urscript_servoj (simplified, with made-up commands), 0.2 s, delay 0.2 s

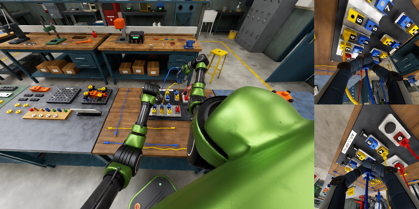R joints 53 53 61 51 -93 144, 575 -664 185, 16 37 -92, -98 -2 -18, 0, tips 0 -8 144, 12 -1 143, -12 14 147. L joints -54 48 68 -13 -60 -133, 532 -419 182, 5 -49 -87, 95 -26 20, 0, tips 0 7 144, 12 5 141, -12 -13 146. Torso joints 589. Base. Head -38 48. Camera 96 -54 732, 52 -40 -75, -61 -79 0
right: servoj([0.9315, 0.9253, 1.0659, 0.8953, -1.6149, 2.5150])
right: rq_move(255)
right: set_thumb([0.000, -0.008, 0.144])
right: set_index([0.012, -0.001, 0.143])
right: set_middle([-0.012, 0.014, 0.147])
left: servoj([-0.9380, 0.8376, 1.1862, -0.2313, -1.0407, -2.3230])
left: rq_move(255)
left: set_thumb([0.000, 0.007, 0.144])
left: set_index([0.012, 0.005, 0.141])
left: set_middle([-0.012, -0.013, 0.146])
set_torso([0.589])
set_base([0.000, 0.000, 0.0000])
set_head([-0.6588, 0.8447])

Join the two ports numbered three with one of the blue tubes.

right: servoj([0.9614, 0.8695, 0.9859, 0.9191, -1.5301, 2.4536])
right: set_thumb([0.000, 0.002, 0.140])
right: set_index([0.012, -0.003, 0.142])
right: set_middle([-0.012, -0.003, 0.139])
left: servoj([-0.9398, 0.7826, 1.1097, -0.2326, -0.8862, -2.3046])
left: set_thumb([0.000, -0.005, 0.138])
left: set_middle([-0.012, 0.002, 0.141])
set_base([0.000, 0.000, -0.0004])
set_head([-0.6568, 0.8451])
